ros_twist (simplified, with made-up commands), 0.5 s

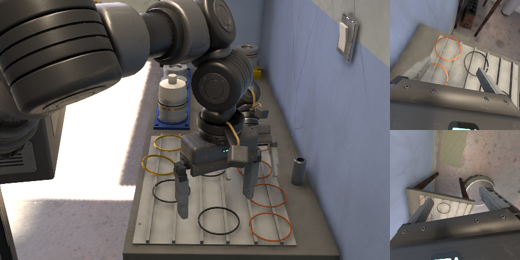R 418 -403 271, 0 0 -100, -97 -26 0, 110. L 587 -102 102, -3 -69 -73, -100 4 1, 109. Base. Camera 270 -943 700, 17 86 -47, 98 -19 2

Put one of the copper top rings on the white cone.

right_twist: {linear: {x: 0.000, y: -0.001, z: 0.000}, angular: {x: 0.00, y: 0.00, z: 0.00}}
right_gripper: {position: 0.110}
left_twist: {linear: {x: 0.040, y: -0.167, z: -0.067}, angular: {x: -0.04, y: 0.01, z: 0.00}}
left_gripper: {position: 0.109}
cmd_vel: {linear: {x: 0.000, y: 0.000}, angular: {z: 0.000}}
